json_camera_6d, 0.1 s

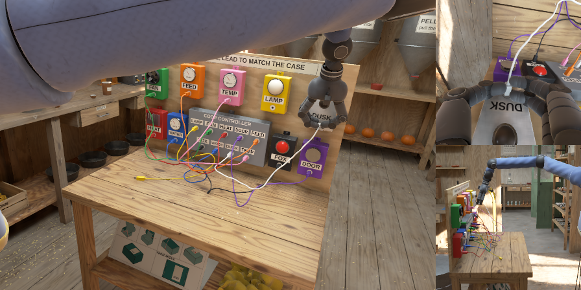R 332 -62 952, 4 77 64, -94 -20 29, 4, tips 0 -15 160, 15 11 159, -15 13 161. Base. Camera 542, 8 -93 -37
{"arm": {"position": [0.332, -0.062, 0.952], "rotation": [-0.352, 0.611, -0.709, -0.935, -0.197, 0.294], "gripper": 0.004, "thumb": [0.000, -0.015, 0.160], "index": [0.015, 0.011, 0.159], "middle": [-0.015, 0.013, 0.161]}, "base": [0.000, 0.000, 0.000]}

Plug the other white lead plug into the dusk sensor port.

{"arm": {"position": [0.336, -0.066, 0.961], "rotation": [-0.351, 0.612, -0.709, -0.935, -0.196, 0.294], "gripper": 0.000, "thumb": [0.000, 0.006, 0.146], "index": [0.015, -0.003, 0.152], "middle": [-0.015, -0.006, 0.151]}, "base": [0.000, 0.000, 0.000]}
